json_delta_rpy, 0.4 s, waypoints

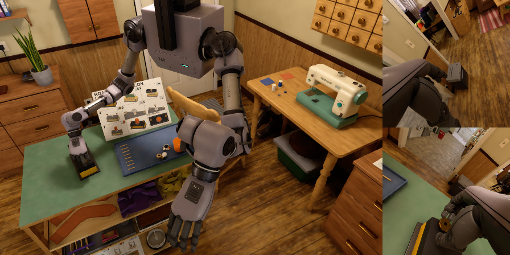R 437 -346 97, 0 -1 -100, 55 84 -1, 32, tips 15 24 124, 23 70 125, 5 72 125, -11 40 66, -27 38 59. L 592 424 470, 0 0 -100, -100 0 0, 96, tips 15 12 123, 26 -105 124, 5 -106 125, -16 -106 122, -40 -102 103. Base. Camera 840 642 1050, -61 -46 -65, -57 82 -5

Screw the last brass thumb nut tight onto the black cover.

{"right": {"position": {"x": 0.8, "y": 0.3, "z": 1.9}, "rotation": {"roll": 1.0, "pitch": 0.2, "yaw": 47.6}, "grip": 0.31, "thumb": {"thumb_x": -0.3, "thumb_y": 2.0, "thumb_z": 0.2}, "index": {"index_x": 0.0, "index_y": -2.4, "index_z": 0.0}, "middle": {"middle_x": 0.0, "middle_y": -1.0, "middle_z": 0.0}, "ring": {"ring_x": 0.0, "ring_y": 0.0, "ring_z": 1.1}, "little": {"little_x": 0.0, "little_y": -1.0, "little_z": 0.2}}, "left": {"position": {"x": 0.2, "y": 0.3, "z": 0.3}, "rotation": {"roll": -0.1, "pitch": -0.1, "yaw": 0.0}}, "base": {"forward": 0.0, "left": -0.1, "turn_left": 0.0}}
